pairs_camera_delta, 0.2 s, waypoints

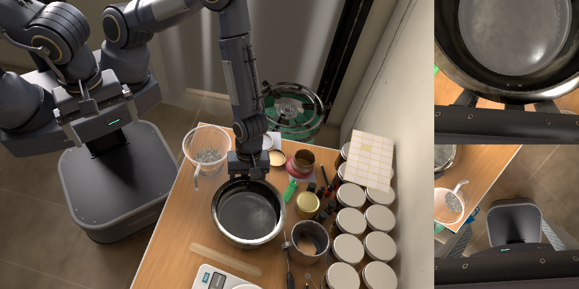R -228 -32 639, 2 59 80, -87 40 -27, 110. L 86 119 903, 3 75 66, -100 3 1, 70. Camera 1387, -3 -59 -80

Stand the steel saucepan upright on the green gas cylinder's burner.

R: position x=+0 y=+0 z=+0 rotation rx=+0.0 ry=+0.1 rz=+0.0 | L: position x=+0 y=-1 z=+0 rotation rx=+0.2 ry=+0.0 rz=-0.1 grip=-40
